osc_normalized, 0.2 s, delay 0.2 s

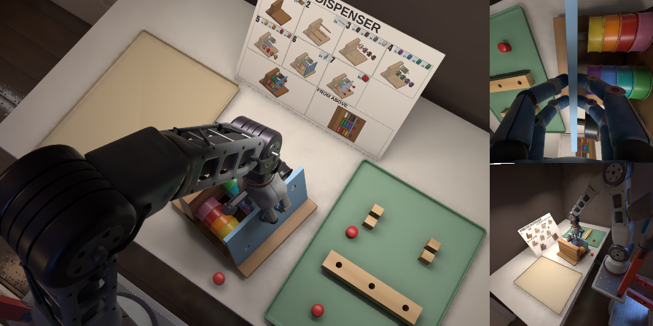R 679 -105 136, -3 -17 -98, 18 97 -17, 3, tips 18 -9 145, 18 11 146, -18 11 146, -18 -9 146. Base. Camera 414 -245 1124, 30 22 -93, 57 -82 -1

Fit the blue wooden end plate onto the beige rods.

[-0.002, 0.019, 0.012, 0.072, -0.015, -0.002, 1.00, 0.000, 0.000, 0.000, 0.000, 0.000, 0.000, 0.000, 0.000, 0.000, 0.000, 0.000, 0.000, 0.000, 0.000, 0.000]
